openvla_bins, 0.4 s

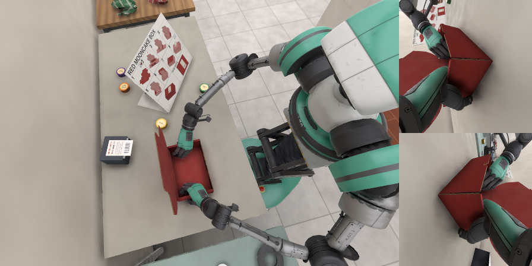R -100 83 887, -57 45 69, 24 89 -38, 24, tips 15 27 124, 20 66 123, 4 66 125, -13 67 122, -28 69 110. L -45 279 797, -57 46 69, 21 88 -42, 24, tips 15 -27 124, 21 -67 124, 5 -66 126, -13 -66 121, -28 -68 109. Base. Camera 1639, -3 -41 -91

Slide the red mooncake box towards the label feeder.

131 123 119 128 128 128 99 128 124 128 129 133 128 128 132 128 128 133 128 128 132 128 130 124 120 128 128 128 95 128 132 128 129 124 129 127 123 128 128 123 128 128 124 128 128 128 128
